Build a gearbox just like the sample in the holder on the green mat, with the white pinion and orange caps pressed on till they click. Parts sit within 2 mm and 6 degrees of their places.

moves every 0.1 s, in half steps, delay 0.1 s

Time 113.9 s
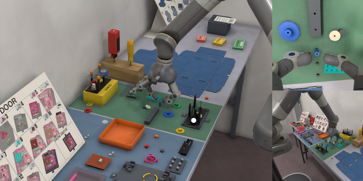C531 R529746644494600503413494548019t500478658i530623659m500520660r470624657e594605615

R500514500
hold
R500500500
hold
Rt500506500m500496500
Rm500495500
Rt500506500m500495500
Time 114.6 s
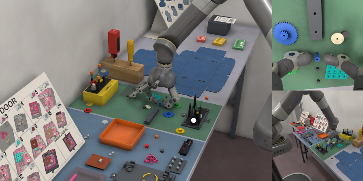C531 R529750644494600503413494548018t500478658i530623659m500520660r470624657e593607616

Rt500504500m500495500
Rt500503500m500495500
Rt500503500m500495500
Rt500500499i500501499m500498499r500499501
Rt500501498i500497502m500496497r500494505
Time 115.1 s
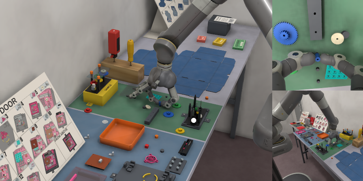C531 R529750644494600503413494548006t500484659i530623659m500514661r470624657e593607616

R500496500i500494505r500493506
R500478500t500504498i500493506m500495497r500492506
R504458498i500495504m500495498r500492506
R527446490500496500500i500497502r500492506
R554444481500492500500i500497502r500492505
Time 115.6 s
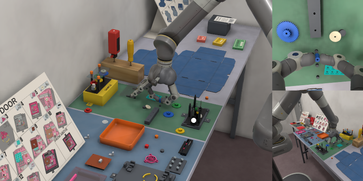C531 R529745644494600503413493548005t500484658i530614666m500513659r470616664e595604614

R577450471500490500500r500492505
R594460464498488498500i500497502r500492505
R602466461498486498500i500497502r500493504
R602466463498486500500
R594468464498486500500i500498501r500496502
